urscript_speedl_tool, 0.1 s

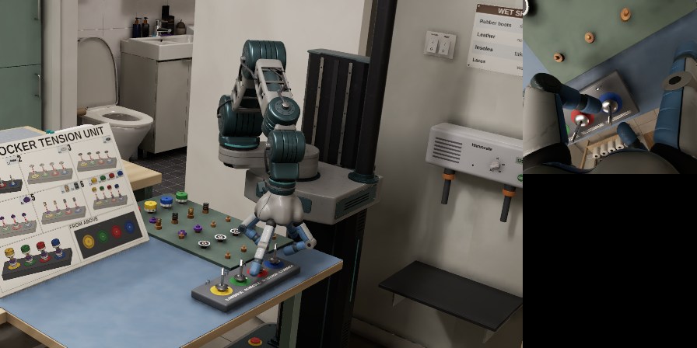R 89 683 1517, 0 100 0, 93 0 -37, 38, tips 0 -28 127, 124 0 138, 0 28 128, -124 0 138. Base. Camera 722, 3 31 95, 100 -9 0

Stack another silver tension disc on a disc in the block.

speedl(in_tool([0.004, -0.020, -0.137, 0.00, 0.00, 0.00]), a=5)
rq_move(195)
set_thumb([0.000, 0.000, 0.000])
set_index([0.000, 0.000, 0.000])
set_middle([0.000, 0.000, 0.000])
set_ring([0.000, 0.000, 0.000])
set_base([0.000, 0.000, 0.00])
